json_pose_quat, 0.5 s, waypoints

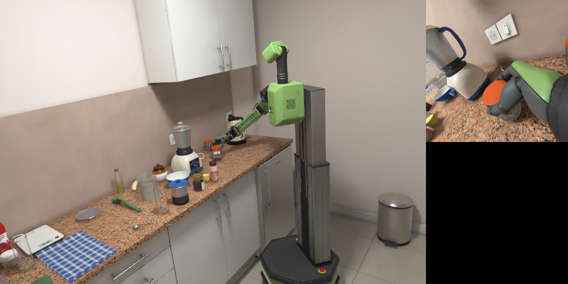R 409 -477 978, 50 73 -47, 83 -56 0, 68, tips 14 8 125, 21 94 128, 4 88 125, -12 90 122. Base. Camera 775 1757 1703, -15 -95 -29, -98 19 -11
{"arm": {"position": [0.409, -0.477, 0.978], "rotation": [0.241, -0.757, -0.401, -0.455], "gripper": 0.068, "thumb": [0.014, 0.008, 0.125], "index": [0.021, 0.094, 0.128], "middle": [0.004, 0.088, 0.125], "ring": [-0.012, 0.090, 0.122]}, "base": [0.000, 0.000, 0.000]}

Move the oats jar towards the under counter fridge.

{"arm": {"position": [0.360, -0.573, 0.982], "rotation": [0.226, -0.770, -0.377, -0.462], "gripper": 0.053, "thumb": [0.016, 0.036, 0.121], "index": [0.021, 0.086, 0.129], "middle": [0.004, 0.077, 0.124]}}
